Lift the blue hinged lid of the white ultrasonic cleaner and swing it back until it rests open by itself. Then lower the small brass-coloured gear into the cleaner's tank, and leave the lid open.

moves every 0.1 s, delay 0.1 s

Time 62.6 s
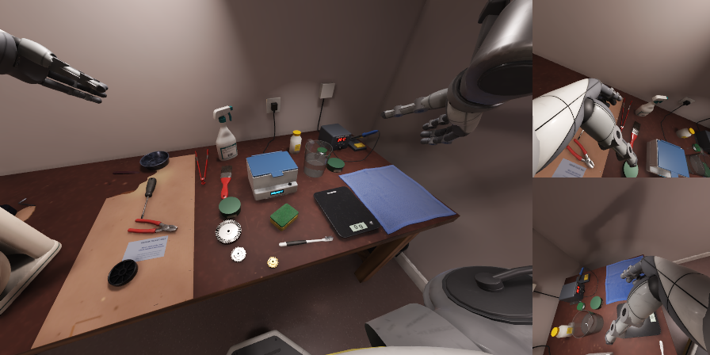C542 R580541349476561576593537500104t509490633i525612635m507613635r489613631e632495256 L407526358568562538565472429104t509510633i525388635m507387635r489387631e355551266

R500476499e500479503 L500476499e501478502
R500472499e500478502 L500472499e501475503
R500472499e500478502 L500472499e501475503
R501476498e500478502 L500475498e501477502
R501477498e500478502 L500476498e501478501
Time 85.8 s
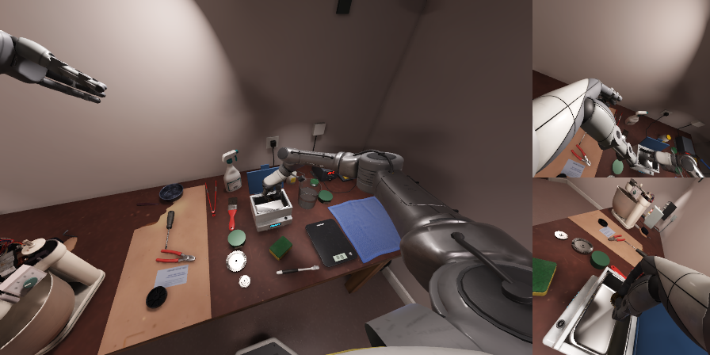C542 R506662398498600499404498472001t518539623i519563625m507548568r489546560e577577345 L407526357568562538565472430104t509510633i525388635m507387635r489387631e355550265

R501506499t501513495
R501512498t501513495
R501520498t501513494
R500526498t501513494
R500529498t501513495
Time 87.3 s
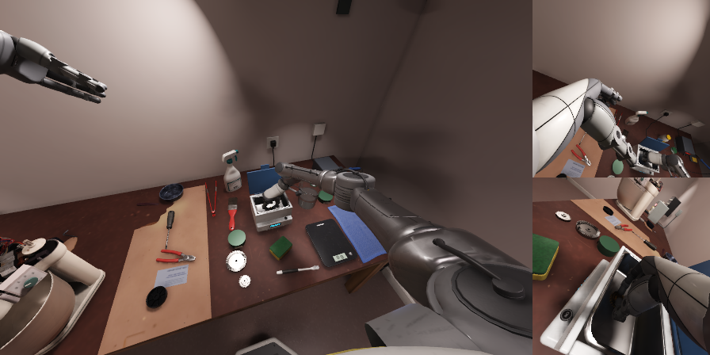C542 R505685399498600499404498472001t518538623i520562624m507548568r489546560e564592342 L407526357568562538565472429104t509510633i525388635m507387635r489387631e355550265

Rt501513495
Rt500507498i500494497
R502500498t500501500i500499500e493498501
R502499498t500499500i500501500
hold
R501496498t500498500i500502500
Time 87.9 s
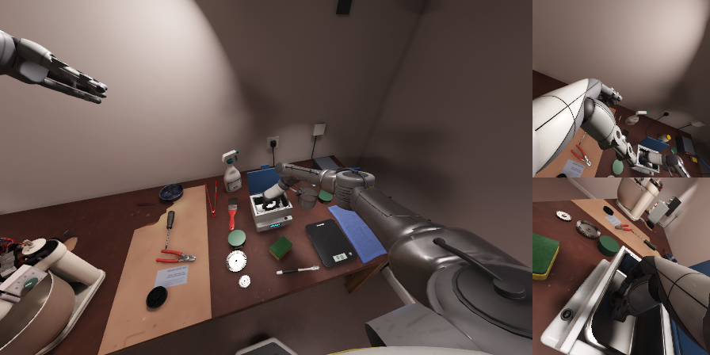C542 R506685398498600499404498472001t518538623i520563624m507548568r489546560e564591342 L407526357568562538565472430104t509510633i525388635m507387635r489387631e355550265

R501492498t500498500i500502500
R501485499t499495500i499505500m500499502r500499502
R500477499t499493500i499508500m500499506r500499506
R501468499t499491500i498510500m500498508r500499506
R501462498t498490500i498510500m500499508r500499506
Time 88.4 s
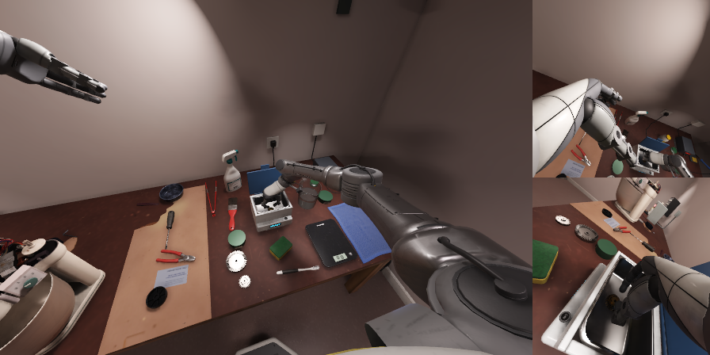C542 R506678398498600499404498472011t517532623i519570624m507547572r489545564e568588342 L407526357568562538565472429104t509510633i525388635m507387635r489387631e355550265

R503458498502501500500t498489500i498510500m500500506r500499505e523474505
R504455496504502501500r500499504e530470502
R509453494507504502500m500501502r500499503e539467498
R515455491510505503500e545468492
R522458487512506504500e550467486
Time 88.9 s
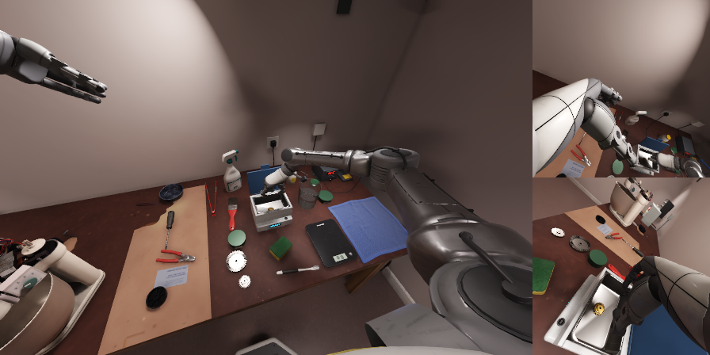C542 R508656397497600507403499476029t515519623i517582624m507547580r489543571e585573343 L407526357568562538565472429104t509510633i525388635m507387635r489387631e355550265

R528462484512506504500
R532467482511506504500
R533472482511506503500
R529479483509505503500
R521486487507504502500
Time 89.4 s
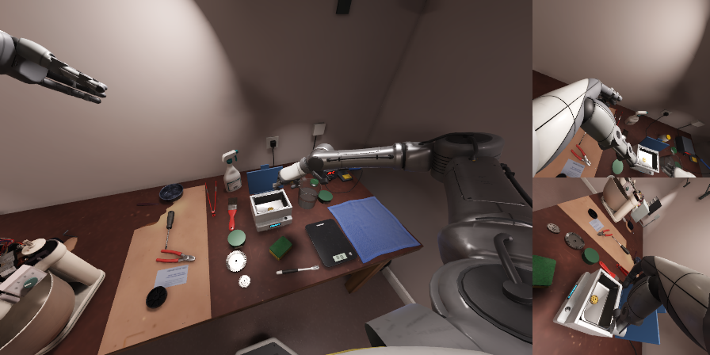C542 R522639391493596529401497486029t514519623i517582624m507547580r489543571e611556333 L407526357568562538565472429104t509510633i525388635m507387635r489387631e355550265

R512494491
R505498496
R501499499500500501500
hold
hold
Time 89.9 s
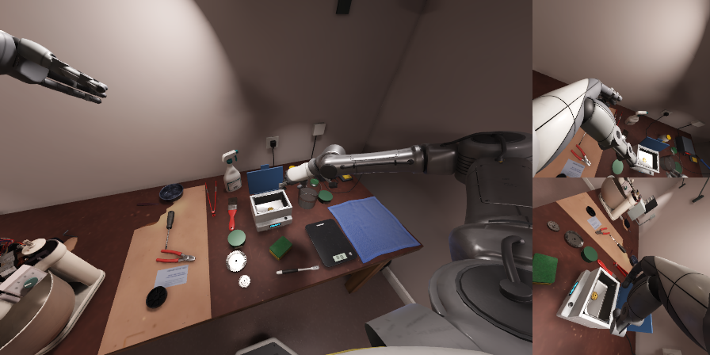C542 R527637389492594533401496489029t514519623i517582624m507547580r489543571e618553327 L407526358568562538565472430104t509510633i525388635m507387635r489387631e355550265

hold
hold
hold
hold
hold
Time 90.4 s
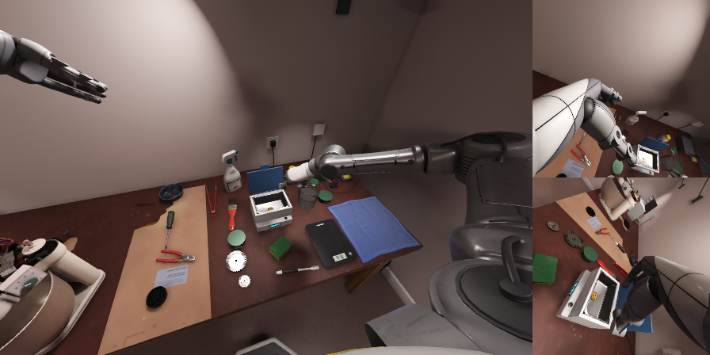C542 R527636389492594533401496489029t514519623i517582624m507547580r489543571e618553327 L407526357568563538565472429104t509510633i525388635m507387635r489387631e355550265

hold
hold
hold
hold
hold
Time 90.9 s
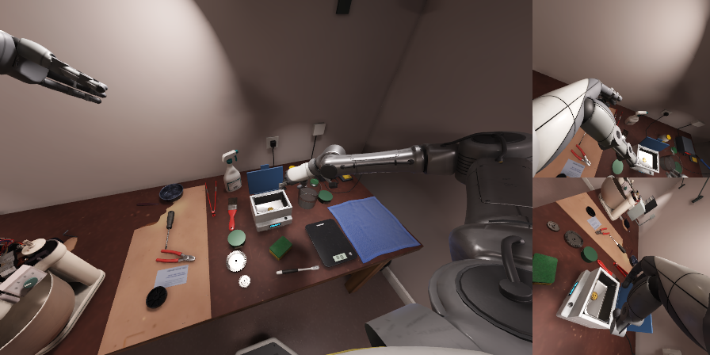C542 R527637388492594533401496489029t514519623i517582624m507547580r489543571e618553327 L407526357568562538565472429104t509510633i525388635m507387635r489387631e355550265

done
